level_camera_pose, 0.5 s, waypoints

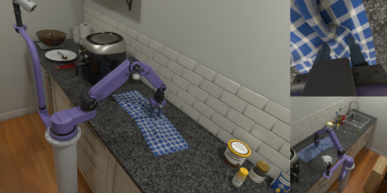R 194 795 1060, 0 100 0, 97 -1 25, 46. Camera 809, 9 53 84, 99 -16 0
R549699515500600500597499525046

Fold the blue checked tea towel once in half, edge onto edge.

R552700516500600500597500525079
